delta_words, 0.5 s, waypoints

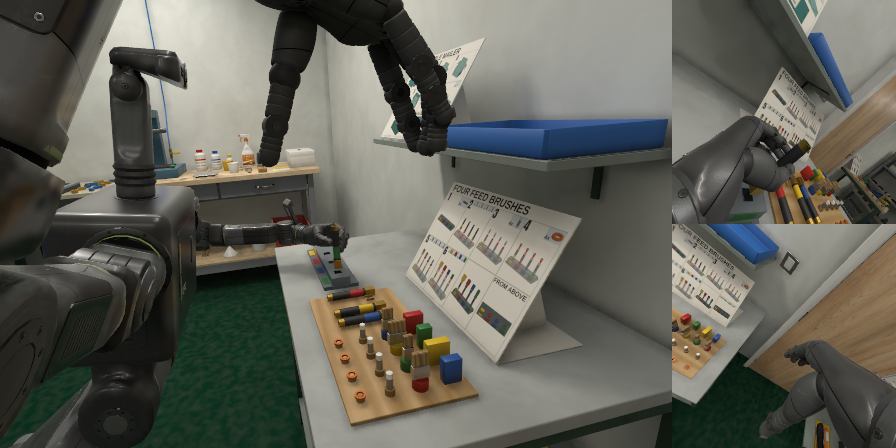R 7 21 287, 0 100 0, 98 0 21, 96, tips 15 -12 123, 21 106 124, 4 106 125, -13 107 122, -28 104 102. L -25 331 983, 29 5 -96, -95 13 -28, 14, tips 15 -33 124, 20 -63 125, 4 -61 125, -13 -59 122, -28 -60 110. Base. Camera 462, -2 28 96, 100 7 0

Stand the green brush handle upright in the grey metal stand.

R right 0 L left 1 down 2 away 5 tipnear 3 ccw 2 tipleft 1 close 14t499479492i500512496m500506498r501504498l500500500 B500500500
